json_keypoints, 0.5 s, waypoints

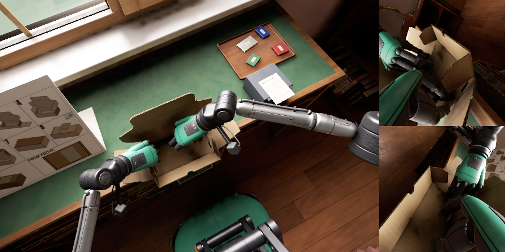R 444 -15 826, 11 0 -99, 9 100 1, 38, tips 16 25 124, 23 79 125, 6 78 124, -10 40 63, -22 40 57. L 472 118 807, 43 -7 -90, 15 99 0, 0, tips 15 -36 124, 26 -49 125, 5 -48 124, -10 -43 56, -22 -42 51. Base. Camera 256 43 1476, 34 -12 -93, -45 -89 -5
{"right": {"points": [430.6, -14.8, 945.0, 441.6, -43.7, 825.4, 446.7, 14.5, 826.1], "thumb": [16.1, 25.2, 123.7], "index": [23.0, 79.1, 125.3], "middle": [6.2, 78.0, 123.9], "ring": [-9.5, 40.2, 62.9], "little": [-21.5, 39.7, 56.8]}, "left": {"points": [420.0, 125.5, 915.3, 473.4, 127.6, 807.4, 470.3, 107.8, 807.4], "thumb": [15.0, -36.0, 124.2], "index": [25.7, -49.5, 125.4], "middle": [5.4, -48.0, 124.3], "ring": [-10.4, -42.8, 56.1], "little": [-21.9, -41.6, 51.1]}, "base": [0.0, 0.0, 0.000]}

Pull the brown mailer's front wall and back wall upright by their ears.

{"right": {"points": [414.3, -34.0, 996.6, 429.7, -63.4, 878.0, 434.5, -8.9, 877.8], "thumb": [14.7, 22.2, 124.0], "index": [23.7, 71.6, 125.4], "middle": [5.9, 71.5, 125.3], "ring": [-9.5, 40.1, 66.5], "little": [-21.5, 38.7, 59.5]}, "left": {"points": [419.8, 125.6, 911.7, 471.9, 127.7, 803.2, 468.8, 107.9, 803.1], "thumb": [17.7, -56.9, 116.2], "index": [20.2, -37.2, 119.6], "middle": [5.2, -43.7, 122.2], "ring": [-10.7, -42.7, 55.6], "little": [-21.4, -41.1, 51.5]}, "base": [-0.1, 0.0, 0.000]}
